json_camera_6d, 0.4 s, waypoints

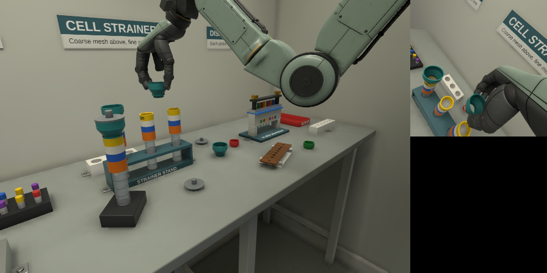R -134 -151 638, 3 94 33, -87 -14 47, 44, tips 20 25 149, 31 88 150, 8 88 150, -13 51 67. Base. Camera 320, -3 -94 -33
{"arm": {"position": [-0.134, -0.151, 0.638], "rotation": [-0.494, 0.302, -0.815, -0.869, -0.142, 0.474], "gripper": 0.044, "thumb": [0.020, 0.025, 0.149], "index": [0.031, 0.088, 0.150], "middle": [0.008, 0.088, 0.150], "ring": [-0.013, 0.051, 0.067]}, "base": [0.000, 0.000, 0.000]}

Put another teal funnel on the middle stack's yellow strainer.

{"arm": {"position": [-0.160, -0.111, 0.597], "rotation": [-0.474, 0.305, -0.826, -0.880, -0.134, 0.456], "gripper": 0.029, "thumb": [0.021, 0.040, 0.146], "index": [0.030, 0.080, 0.149], "middle": [0.008, 0.081, 0.148], "ring": [-0.013, 0.051, 0.067]}, "base": [0.000, 0.000, 0.000]}
